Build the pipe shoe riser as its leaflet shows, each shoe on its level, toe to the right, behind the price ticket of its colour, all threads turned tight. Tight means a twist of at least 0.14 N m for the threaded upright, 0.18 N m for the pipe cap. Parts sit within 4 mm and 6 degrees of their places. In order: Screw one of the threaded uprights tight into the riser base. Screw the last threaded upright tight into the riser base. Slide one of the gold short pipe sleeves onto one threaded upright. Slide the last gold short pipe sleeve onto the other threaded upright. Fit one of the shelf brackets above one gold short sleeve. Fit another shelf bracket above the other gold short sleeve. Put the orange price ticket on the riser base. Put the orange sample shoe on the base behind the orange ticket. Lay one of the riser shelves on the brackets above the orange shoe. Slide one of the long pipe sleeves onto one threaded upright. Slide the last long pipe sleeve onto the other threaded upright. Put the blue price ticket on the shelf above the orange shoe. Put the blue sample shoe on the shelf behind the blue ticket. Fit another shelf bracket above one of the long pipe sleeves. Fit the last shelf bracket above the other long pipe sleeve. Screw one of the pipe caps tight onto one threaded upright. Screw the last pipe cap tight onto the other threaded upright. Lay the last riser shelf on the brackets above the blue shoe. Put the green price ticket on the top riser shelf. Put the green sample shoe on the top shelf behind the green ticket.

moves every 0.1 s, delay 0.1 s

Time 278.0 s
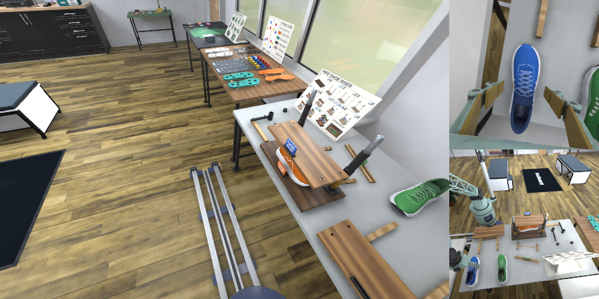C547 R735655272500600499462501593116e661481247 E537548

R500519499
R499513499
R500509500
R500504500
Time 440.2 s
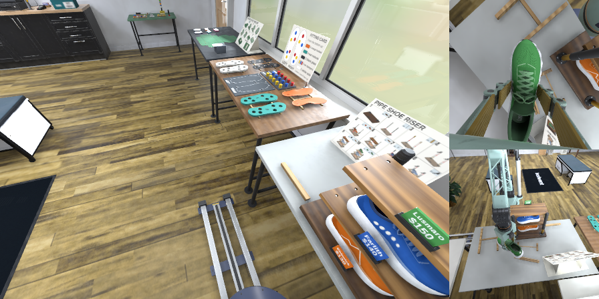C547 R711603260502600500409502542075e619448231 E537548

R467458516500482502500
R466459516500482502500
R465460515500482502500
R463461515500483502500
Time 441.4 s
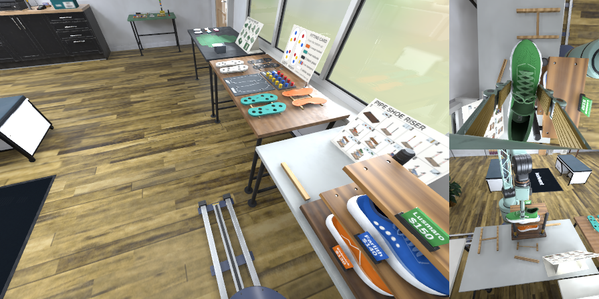C547 R662558278503600500403503477075e566432219 E537548

R446495509500496502500
R446504509
R447512507501498503500
R453520505501498503500
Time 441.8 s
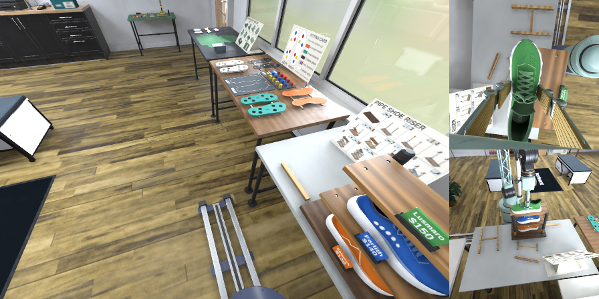C547 R640555282504600499404503472075e552431211 E537548

R459524503
R469523502
R479519501
R487513500
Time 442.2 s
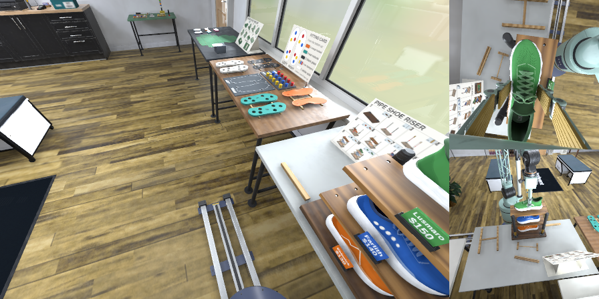C547 R622565283503600499405503470075e546431206 E537548

R492508500501500502500
hold
R499501500
hold
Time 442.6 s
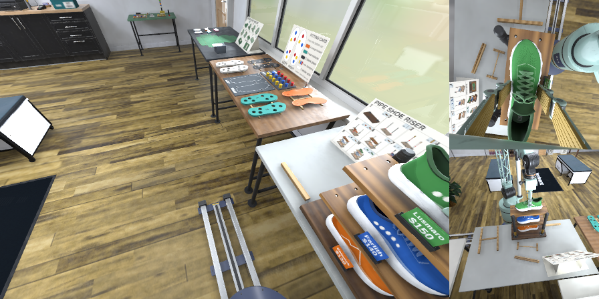C547 R618569283501600500405501470075e546431205 E537548

hold
hold
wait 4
R500505500
R500510501
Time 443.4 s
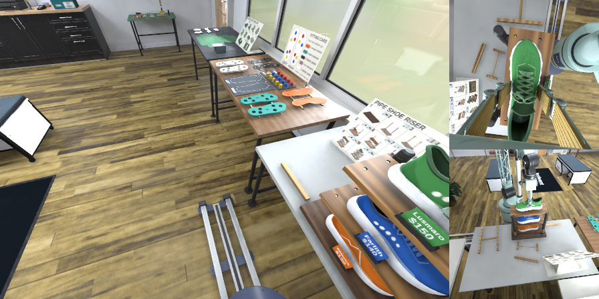C547 R618569283501600500405501470075e546431206 E537548

R501513502500500501500
R501511502
R501509501500500500500
R500506500
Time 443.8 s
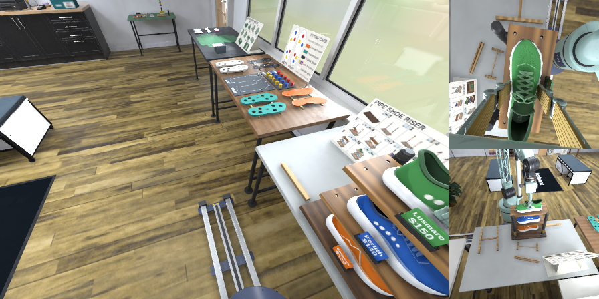C547 R618574284500600500405500470075e549431209 E537548

hold
hold
hold
R500500500500500500515
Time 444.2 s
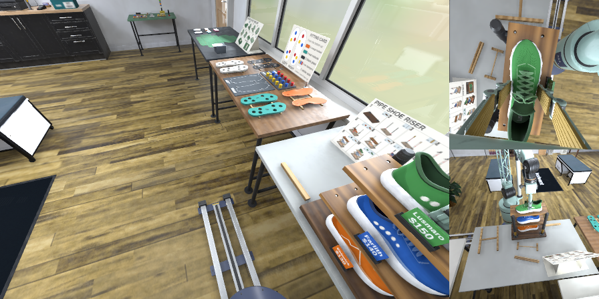C547 R619576284500600500405500470075e549431209 E537548

hold
hold
hold
hold
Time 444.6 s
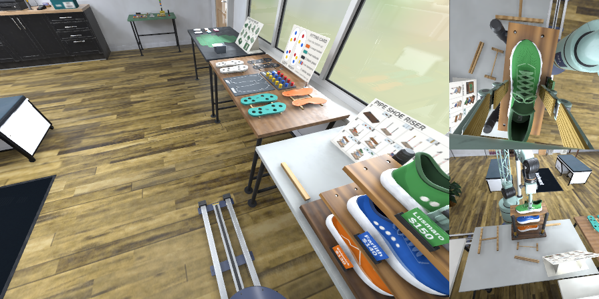C547 R619576284500600500405500470090e549431209 E537548

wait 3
R499489500
R499477500
R500466500
R501463501
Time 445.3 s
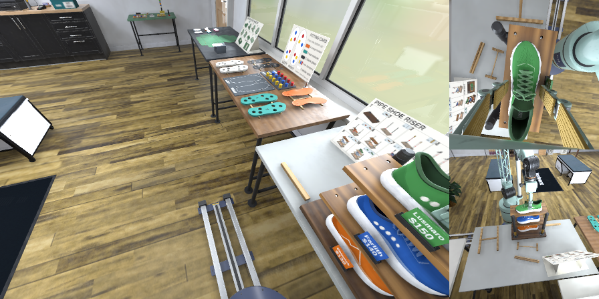C547 R618571284500600500405500470090e547431207 E537548

R501461501
R502461502
R509462510
R516463518
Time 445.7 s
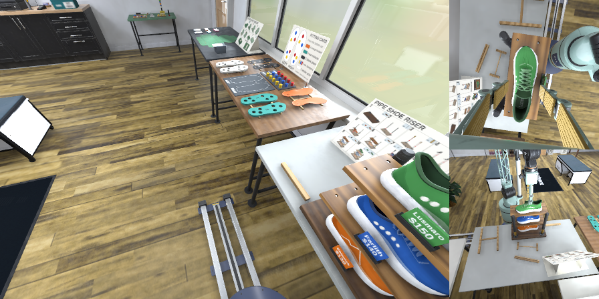C547 R619555284501600501405501470090e542431202 E537548

R523468525
R525473526499500501540
R521480523499500501540
R516485518500500500540
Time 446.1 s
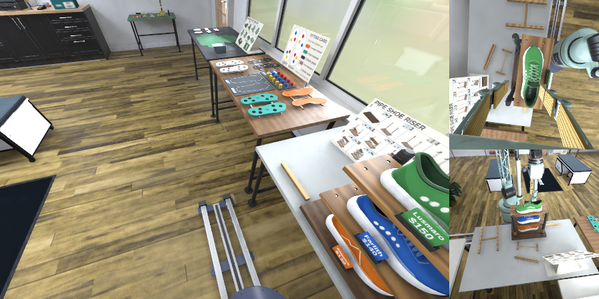C547 R627541293500600500405500470090e548431208 E537548

R510491512500500500540
R507494507501500499540
R504498504501500499540
R500498500500500500540
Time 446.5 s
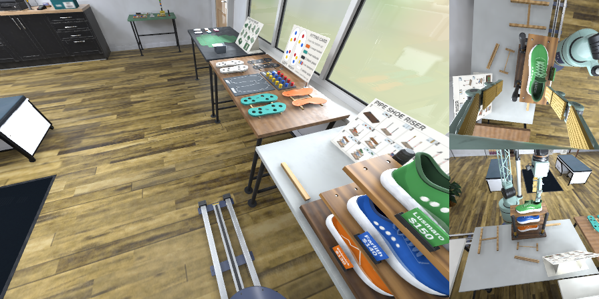C547 R632536298499600499405499470129e553431213 E537548

R500500501500500500533
hold
hold
hold
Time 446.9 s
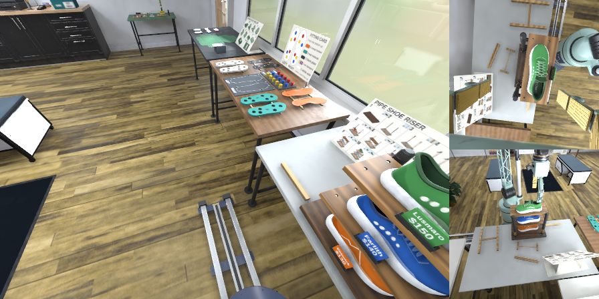C547 R632535299500600500405500470176e553431213 E537548

hold
hold
hold
hold
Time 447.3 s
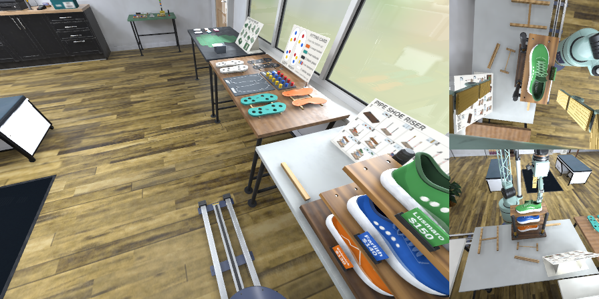C547 R632536299500600500405500470176e553431213 E537548

hold
hold
hold
hold
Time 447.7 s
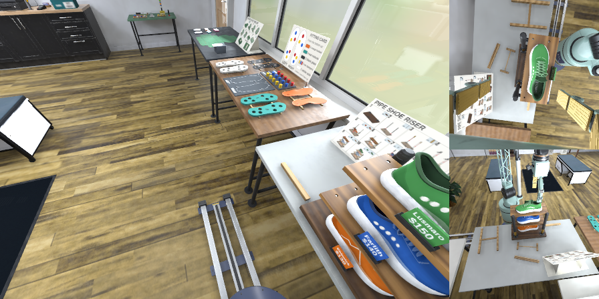C547 R632536299500600500405500470176e553431213 E537548

done
